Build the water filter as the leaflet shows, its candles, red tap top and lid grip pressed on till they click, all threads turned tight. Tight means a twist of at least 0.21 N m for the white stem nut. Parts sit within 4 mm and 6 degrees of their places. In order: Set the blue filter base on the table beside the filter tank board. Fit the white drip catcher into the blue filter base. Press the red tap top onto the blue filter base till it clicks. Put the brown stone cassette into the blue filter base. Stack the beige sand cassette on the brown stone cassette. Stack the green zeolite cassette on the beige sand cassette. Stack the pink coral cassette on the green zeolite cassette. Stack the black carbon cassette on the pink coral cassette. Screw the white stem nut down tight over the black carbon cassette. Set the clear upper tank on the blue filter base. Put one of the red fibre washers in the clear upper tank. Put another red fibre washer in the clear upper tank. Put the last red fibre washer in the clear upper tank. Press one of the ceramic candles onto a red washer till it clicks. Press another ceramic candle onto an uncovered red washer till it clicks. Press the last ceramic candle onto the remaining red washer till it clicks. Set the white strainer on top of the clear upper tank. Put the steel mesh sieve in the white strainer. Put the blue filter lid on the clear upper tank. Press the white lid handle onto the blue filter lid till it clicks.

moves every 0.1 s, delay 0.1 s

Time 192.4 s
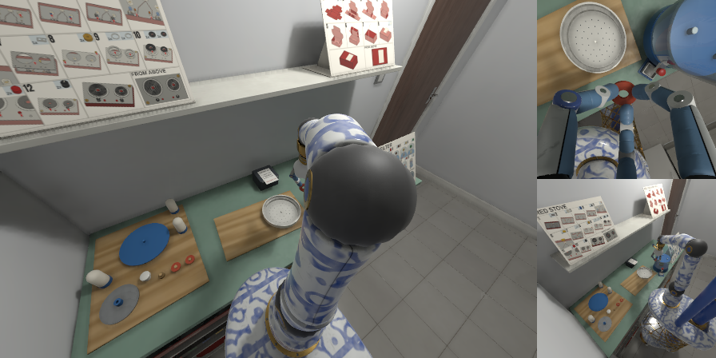C543 R538619370510598518588500452021t500481645i515508645m484510645e521533282

R546481527504515501500
R546484526504515501500
R544496526504515501500
R541510526505514501500
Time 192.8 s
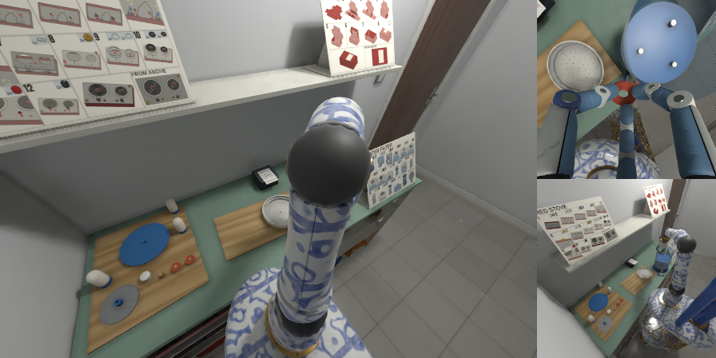C543 R558611382512597520574505433020t500481645i515508645m484510645e518535296

R537524524505512501500
R533535521504511501500
R530540520503510501500
R528540519503509501500
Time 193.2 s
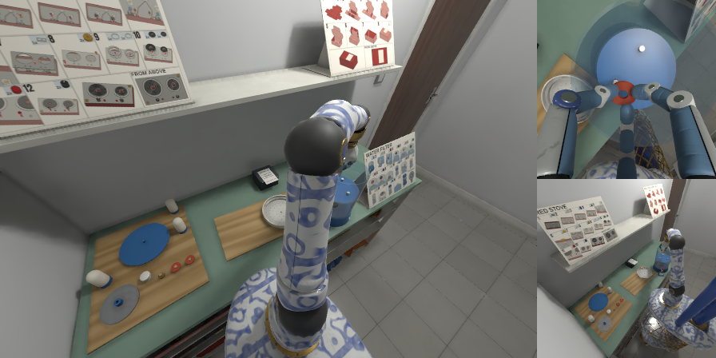C543 R575621392513596523560511420020t500480646i514508645m484510645e520542313

R522532514503507500500
R514522510503505500500
R506511505
hold
